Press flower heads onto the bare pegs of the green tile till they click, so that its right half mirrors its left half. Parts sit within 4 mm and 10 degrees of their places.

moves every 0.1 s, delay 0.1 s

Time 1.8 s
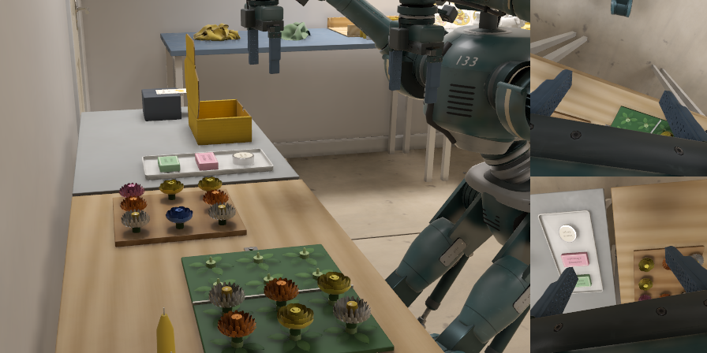C519 R495568626500600500536500407110e529526692 L564570572499600500536500407110e614530519

hold
B501500496
B503502486
B507504473
B510505460
B513506448
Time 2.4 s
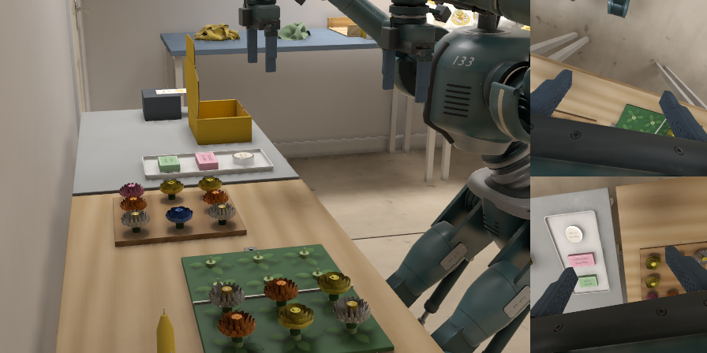C519 R493568633500600500529500404110e531526697 L557570574499600500529501404110e604530517

B515507439
B517508432
B518509427
B518509425
B518508426
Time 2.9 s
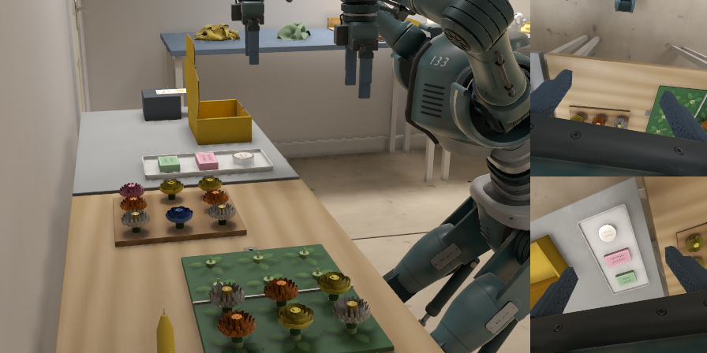C519 R488568660500600500503500400110e542526711 L536570586499600500504500400110e566530519

B517508430
B516507436
B514506444
B511505454
B508504466
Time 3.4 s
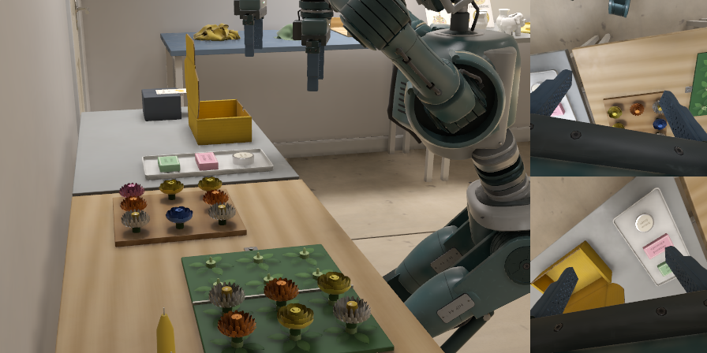C519 R490568684500600500480500402110e554526721 L519570602500600500481500402110e533530530

B505503479
hold
hold
hold
hold
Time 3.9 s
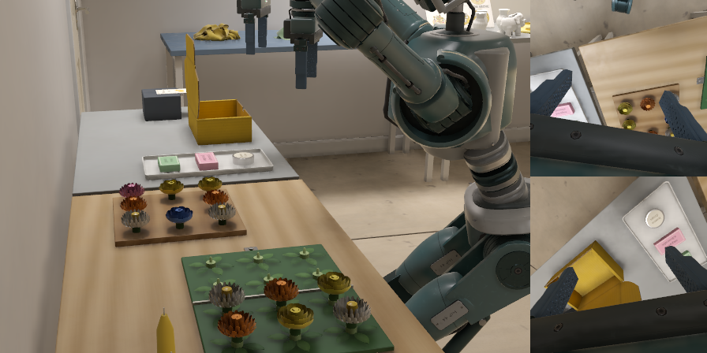C519 R491568688500600500477500403110e556526723 L517570604499600501477500403110e529530532

hold
L489504493500498500460
L477509485500495500460
L467513478500493500461
L461515474500492500500
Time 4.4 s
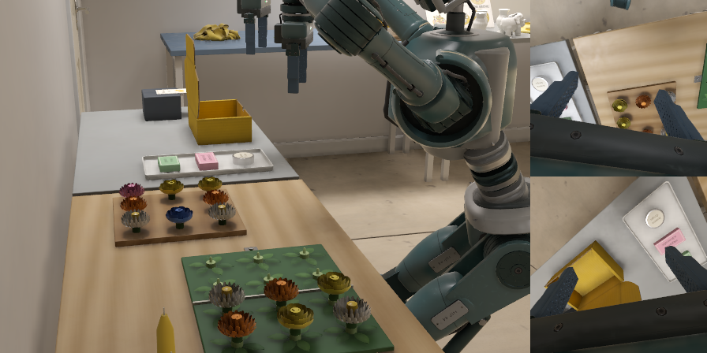C519 R491568688500600500477500403110e556526723 L506574597500600501485501401082e528534528

L459517473500492500500e500516488
L458518473499491500500e500513490
L459517473499491500500
L459518473499492501500
L459519473500492501500
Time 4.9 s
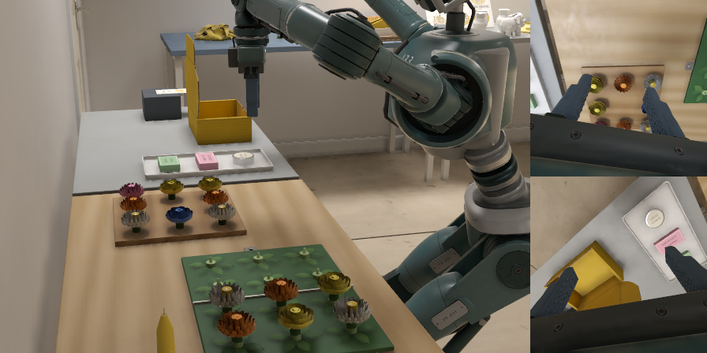C519 R491568688500600500477500403110e556526723 L486583584500600500499500400066e526543523

L459520474500491501500
L459520474500491500500
L460521474499491500500e493507504
L460522474499492501500e491505507
L460522475500492501500
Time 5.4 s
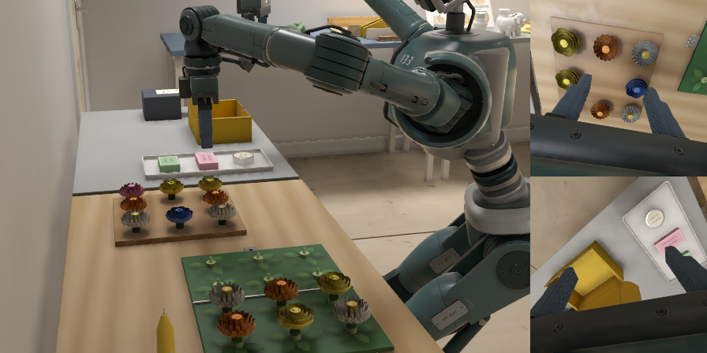C519 R491568688500600500477500403110e556526723 L464594569501600500516500401066e522548525

L461523475500492501500
L461525475500491501500
L461526476499491501500
L463526478499492501500
L469522482500493501500
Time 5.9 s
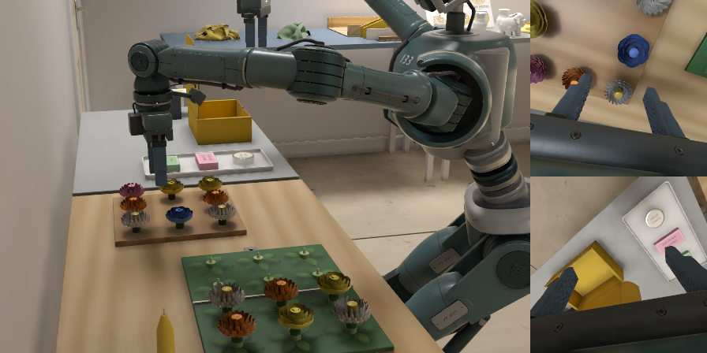C519 R491568688500600500477500403110e556526723 L443607556501600500532500405066e514555533

L477517487500495501500
L487509494
L495502499500499500500
hold
hold
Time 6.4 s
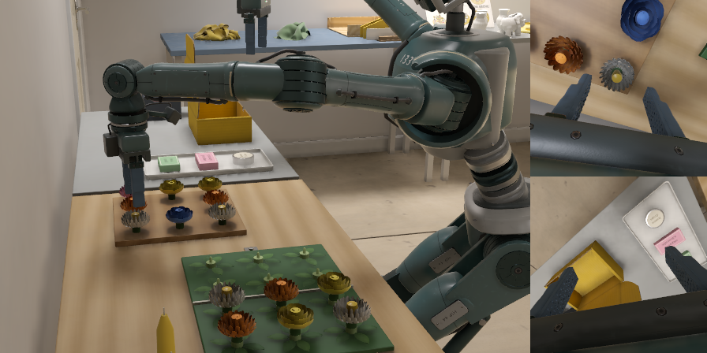C519 R491568688500600500477500403110e556526723 L437612552501600500537500407066e510558538

hold
hold
L499517501
L499533501
L500533501
L500522501
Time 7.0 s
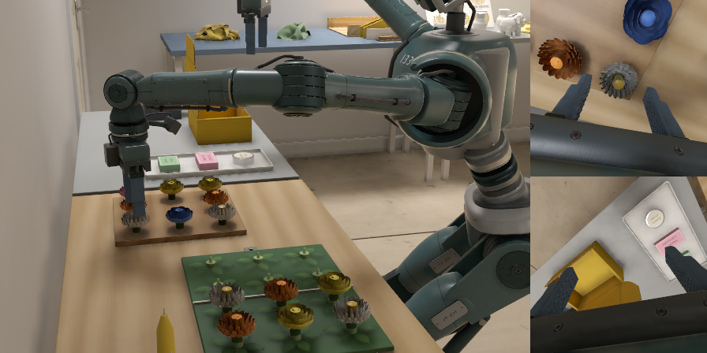C519 R491568688500600500477500403110e556526723 L437621552501600500537500407066e509562537

L500511500
hold
hold
hold
L500500500500500500497
L500500500500500500497
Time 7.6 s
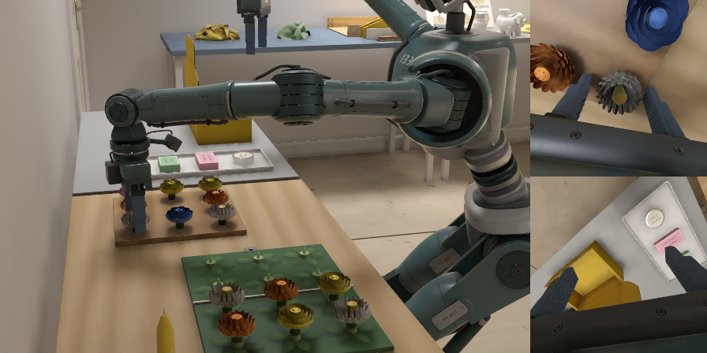C519 R491568688500600500477500403110e556526723 L437625552500600500537500407063e509564537

L500500500500500500497
hold
L500500500500500500497
hold
L500500500500500500497
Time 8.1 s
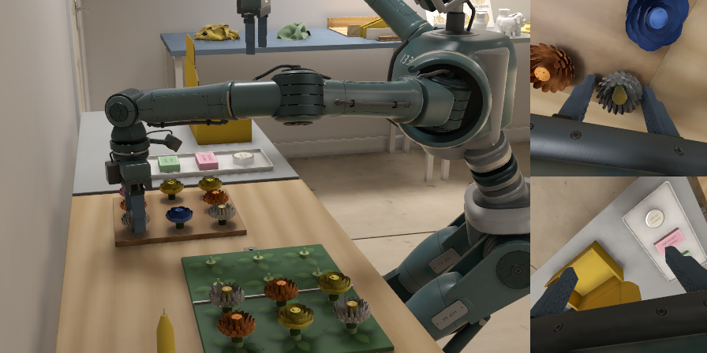C519 R491568688500600500477500403110e556526723 L437625552500600500537500407057e509564537

hold
L500500500500500500496
hold
L500499500500500500497
L500498500
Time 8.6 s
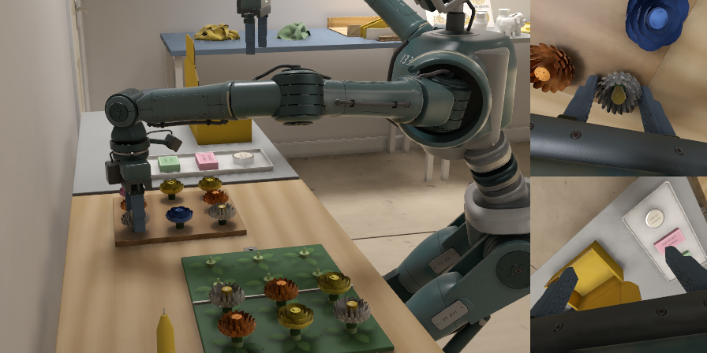C519 R491568688500600500477500403110e556526723 L437625552500600500537500407050e509564537

L500492500500500501497
L500482500
L501468499500500500497e501484502
L502455497500500499497
L509458487500500500497
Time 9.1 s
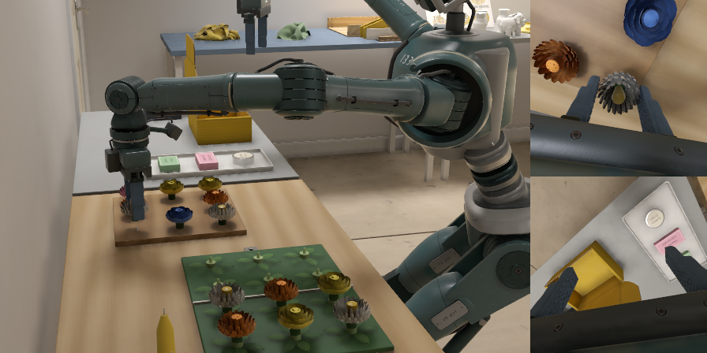C519 R491568688500600500477500403110e556526723 L437615552500600500536500407046e510557537

L522474471500500500497
L531490459500500500497
L534497456500500500497
L534500456500500499497
L534501456500500499497
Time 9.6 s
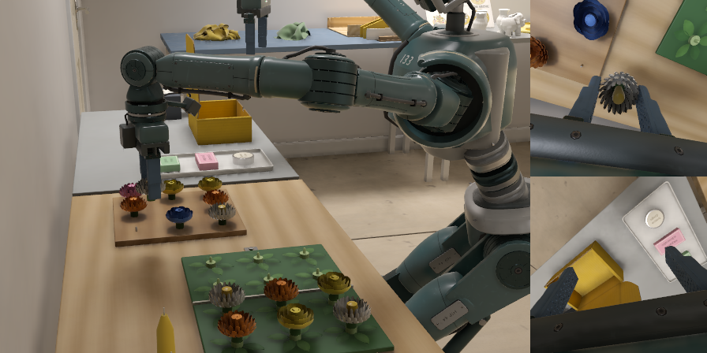C519 R491568688500600500477500403110e556526723 L451605534499600500536500407043e526556518

L534502456500500499497
L534502456500500500497
L534502456500500500497
L533503456500500499497
L530504460500500499497
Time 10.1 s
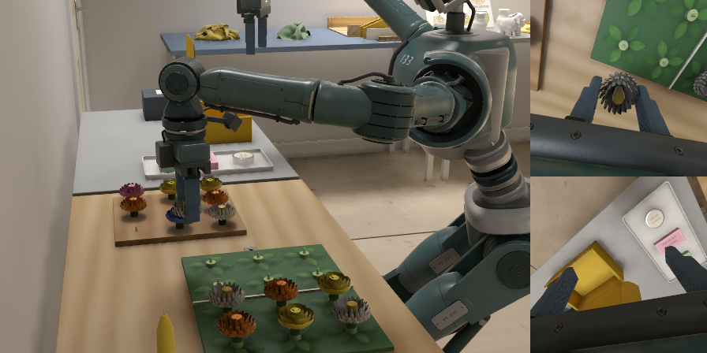C519 R491568688500600500477500403110e556526723 L471606508500600500536501407042e544565503

L525504468499500500497
L516502479499500500497
L507500491500500499497
L501500498500500499497
L499500501500500500497
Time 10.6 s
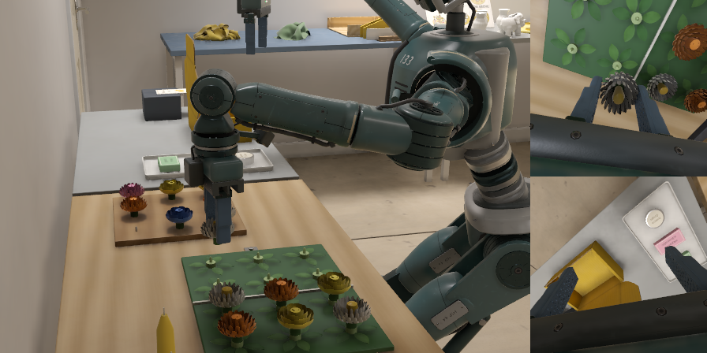C519 R491568688500600500477500403110e556526723 L479608498500600500536500407041e551570500

L500500500500500500497
L500510501500500500497
L499527502500500500497
L499535502500500500497
L499529501500500500497
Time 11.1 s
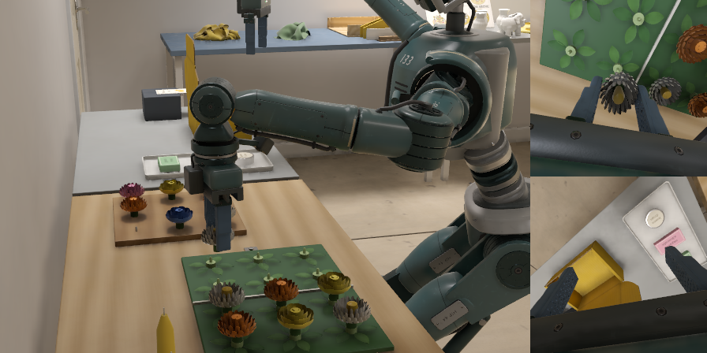C519 R491568688500600500477500403110e556526723 L478617499500600500536500407041e552572500

L500519500500500500497
L500514500
L500511500500500500497
L500508500
L500505501500500500497
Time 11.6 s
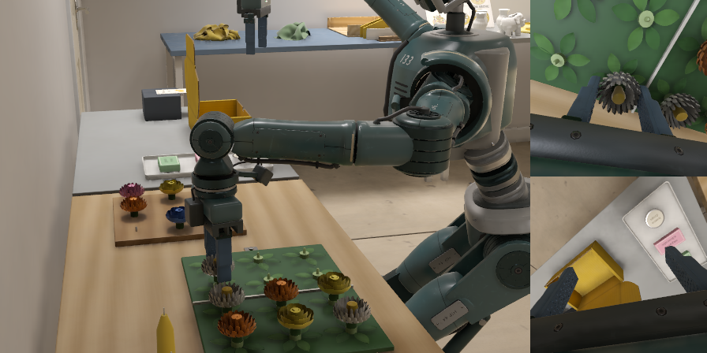C519 R491568688500600500477500403110e556525723 L478624499500600500536500407047e552572499

hold
hold
L500503501501500500497
hold
hold
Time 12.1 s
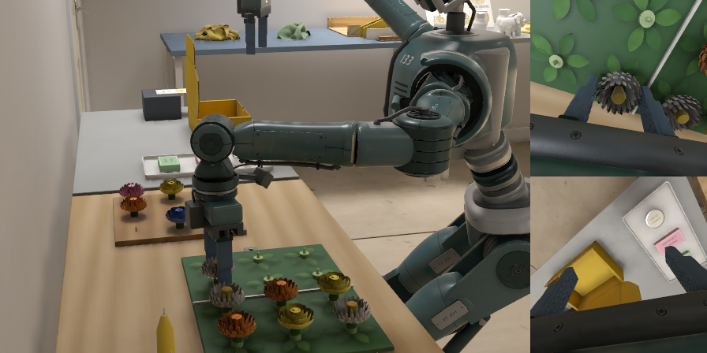C519 R491568688500600500477500403110e556526723 L478624499500600500536500407050e552573499

hold
L500504501
L500506501
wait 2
L500501501
L500498501
hold
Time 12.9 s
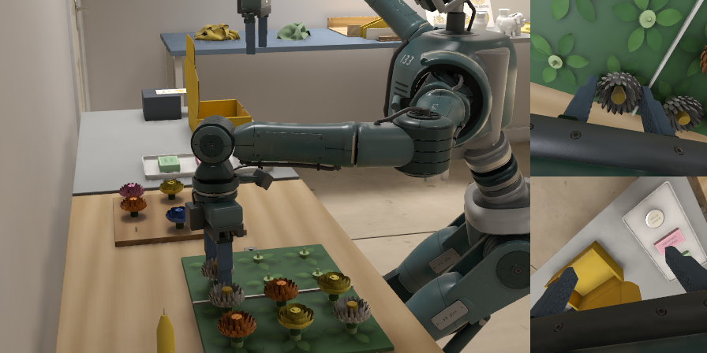C519 R491568688500600500477500403110e556526723 L478625499500600500536500407051e552573499

hold
hold
L500498501500500500515
hold
hold
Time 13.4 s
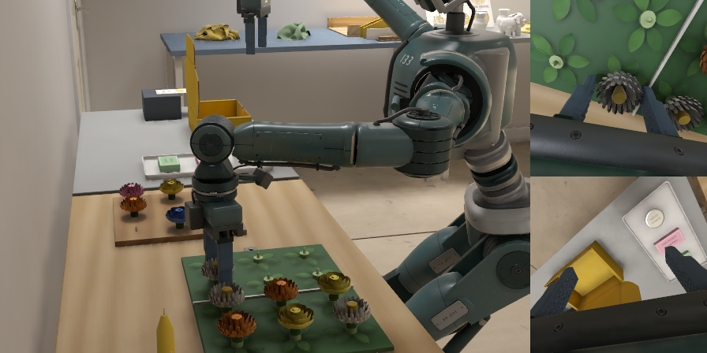C519 R491568688500600500477500403110e556526723 L478624499500600500536500407065e552573499

hold
L499492500
L499478500
L496468506
L490465515
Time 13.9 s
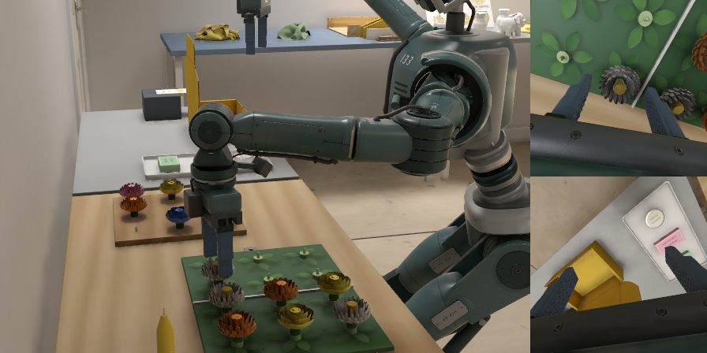C519 R491568688500600500477500403110e556526723 L477616500500600500536500407066e551571500

L483473528
L476488539e474481513
L472498546e473480516
L471501547
L471502547
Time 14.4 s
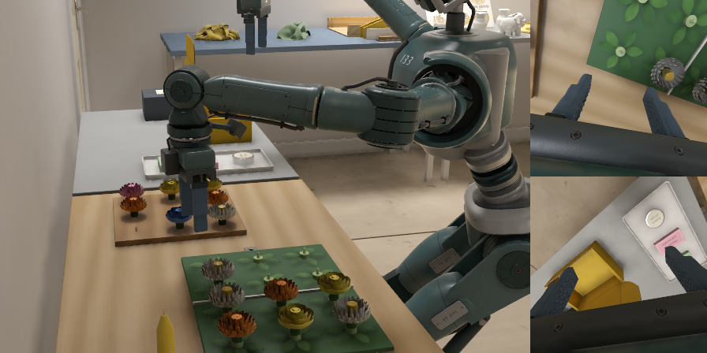C519 R491568688500600500477500403110e556526723 L463609523501600499536499407066e537562508

L470502547
L470503547
L471503547
L471503547501500501500
L471503547
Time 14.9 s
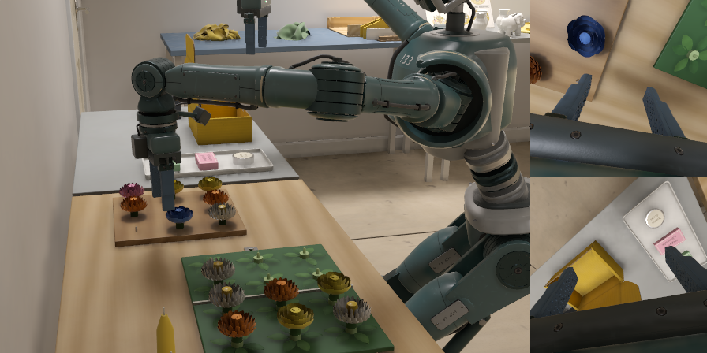C519 R491568688500600500477500403110e556526723 L448610546501600500537500407066e519557524

L471504547
L471504547
L474504542
L479504534
L486502522
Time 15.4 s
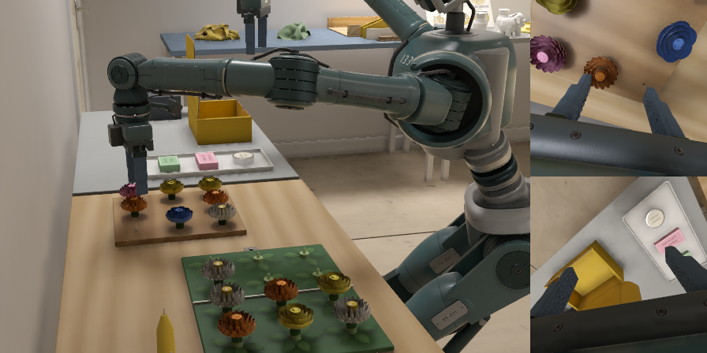C519 R491568688500600500477500403110e556526723 L434612569500600500537500407066e505559548

L494501509
hold
hold
hold
L500516499e500503498
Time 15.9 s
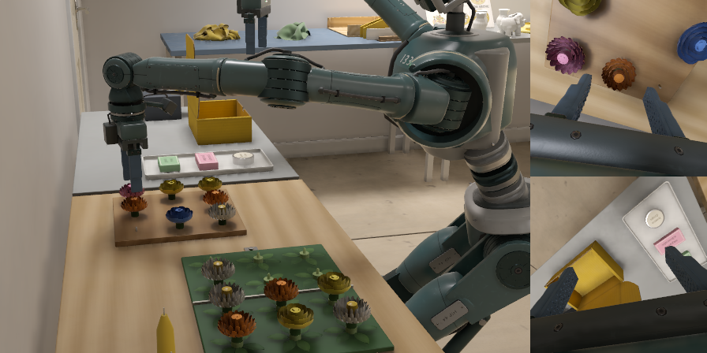C519 R491568688500600500477500403110e556526723 L433612571500600500537500407066e504560551

L501532499
L501533499
L500523499
L500511500
hold
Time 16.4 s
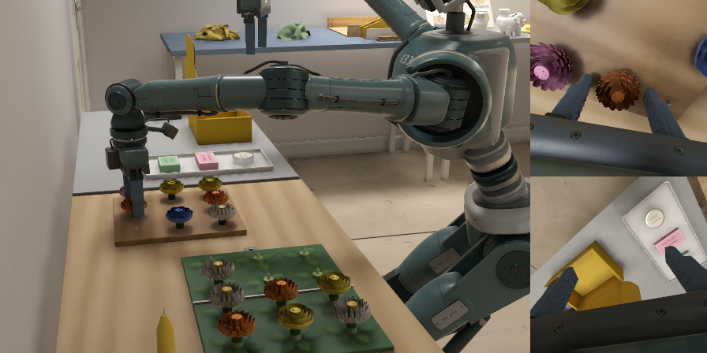C519 R491568688500600500477500403110e556525723 L433625571500600500537500407066e504564549

hold
L500500500500500500497
L500500500500500500497
L500500500500500500497
hold
L500500500500500500497
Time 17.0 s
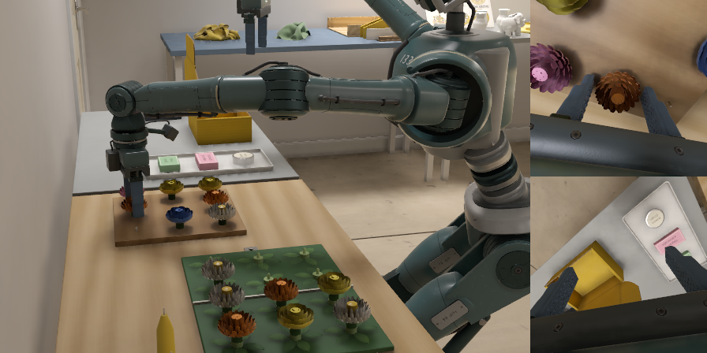C519 R491568688500600500477500403110e556525723 L433625571500600500537500407060e504564549

hold
L500500500500500500497
hold
L500500500500500500497
L500499500
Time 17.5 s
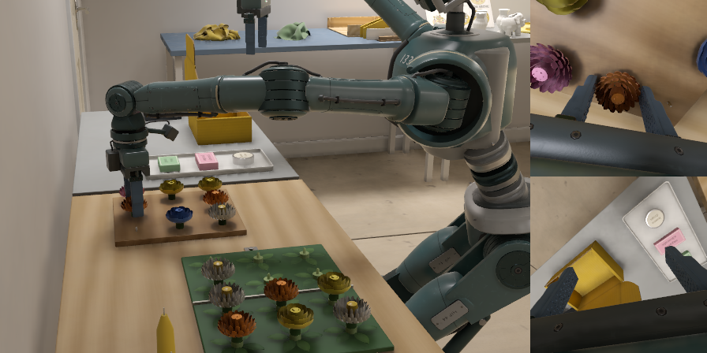C519 R491568688500600500477500403110e556525723 L433625571500600500537500407051e504564549

L500496500500500500497
L500487500
L500476500500500500497
L501462499
L504454494500500500497
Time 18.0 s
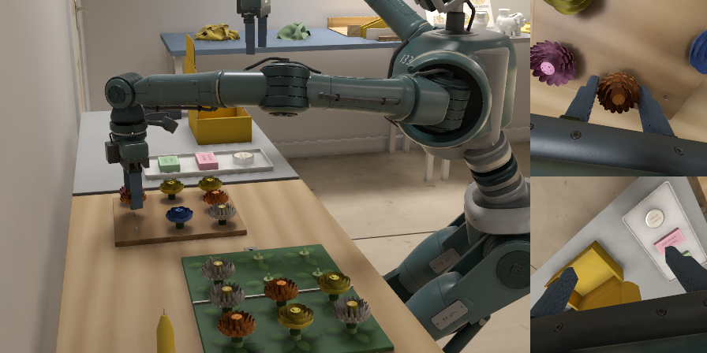C519 R491568688500600500477500403110e556525723 L433618571500600500537500407048e504560549

L515464480500500500497
L526482466500500500497
L531494458500500500497
L533498457500500499497e530496454
L534501457500500499497
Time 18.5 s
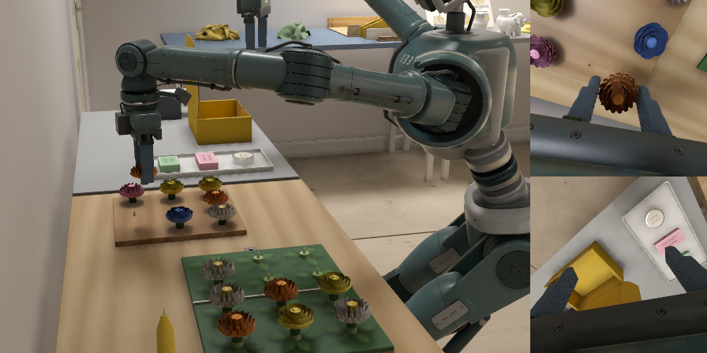C519 R491568688500600500477500403110e556526723 L444605556499600500536500407045e517554529

L533502457500500499497
L533502456500500499497
L533502456500500500497
L533503457500500500497
L532504458500500499497
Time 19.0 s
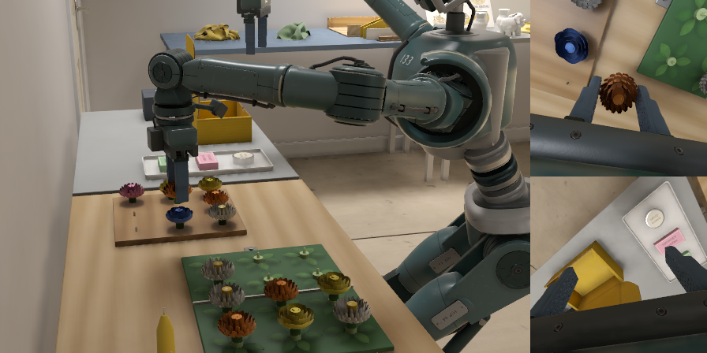C519 R491568688500600500477500403110e556526723 L463606532499600500536501407042e536560509

L527503465499500499497
L521503474499500500497
L511501486500500500497
L504501495500500499497
L500500500500500499497
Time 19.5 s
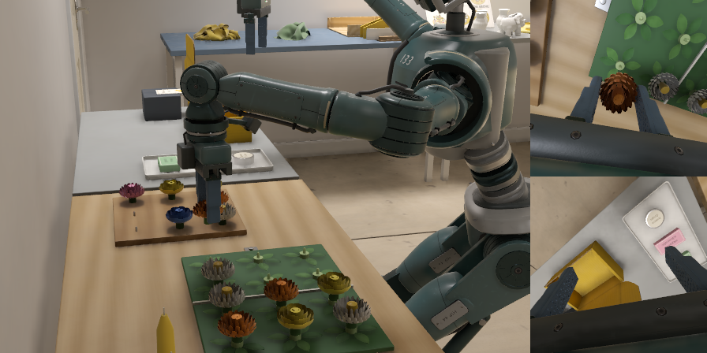C519 R491568688500600500477500403110e556526723 L474608518500600500536500407041e545566503

L499500501500500500497
L500503500500500500497
L501519500500500500497
L501534499500500500497
L501533499500500500497
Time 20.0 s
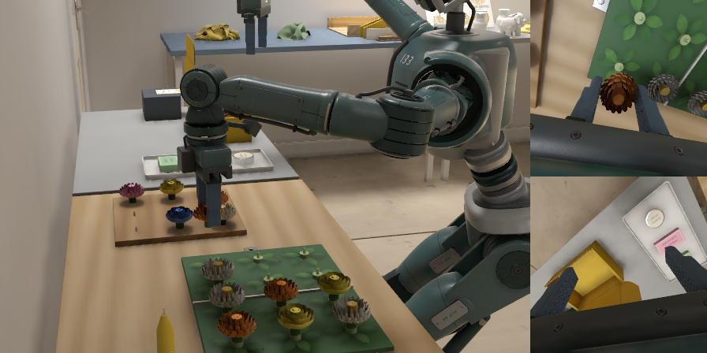C519 R491568688500600500477500403110e556526723 L474613518500600500536500407041e546568502

L501524500500500500497
L500516500
L500513500
L500511500500500500497
L500512501
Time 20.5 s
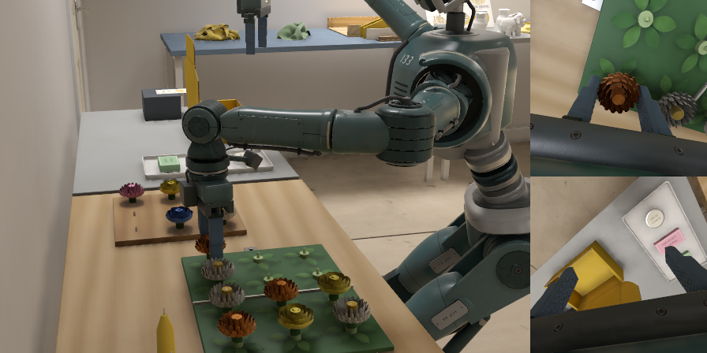C519 R491568688500600500477500403110e556525723 L474624518500600500536500407047e546570502

L500510501500500500497
L500507501
hold
hold
L500507501501500499506
hold
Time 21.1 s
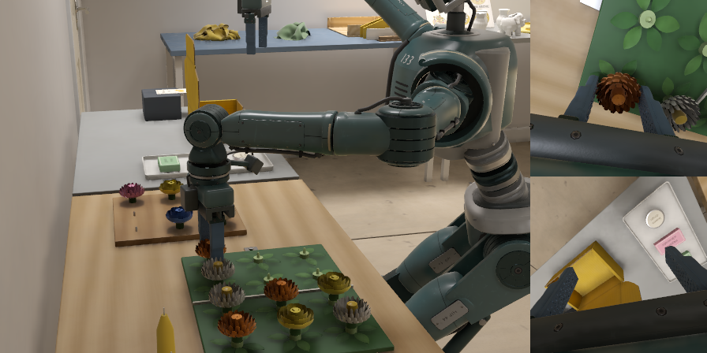C519 R491568688500600500477500403110e556526723 L474625518500600499537500407050e546570502

hold
L500503501
L500499501501500500506
L500498501
hold
hold
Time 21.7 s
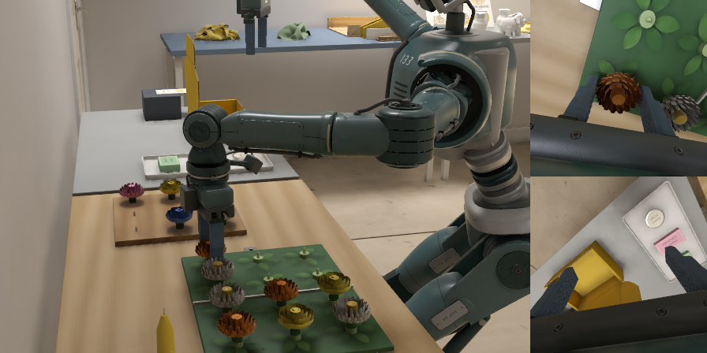C519 R491568688500600500477500403110e556526723 L474625518500600500537500407050e547570502

hold
L500498501500500500516
hold
hold
hold
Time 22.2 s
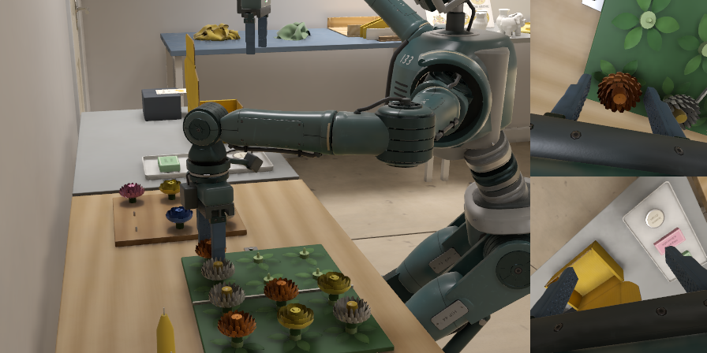C519 R491568688500600500477500403110e556525723 L474624518500600500537500407066e546570502

L500493500
L500479500
L499468507
L499464518e492487505
L498472533
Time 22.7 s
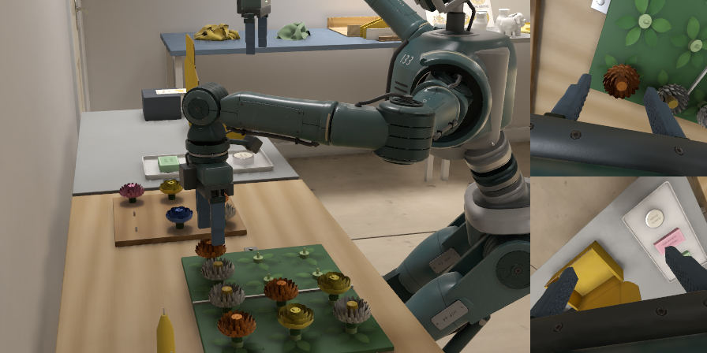C519 R491568688500600500477500403110e556526723 L474612522500600500536500407066e545567503

L498487546
L499499554
L498502556
L498503556501500500500e477485517
L498504556
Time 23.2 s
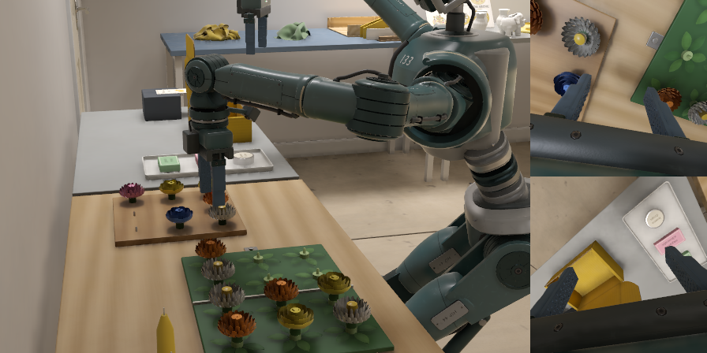C519 R491568688500600500477500403110e556526723 L473610550500600499536499407066e535560510

L498504556
L499505556
L499505550
L499504540e481492522
L499503526e489494514
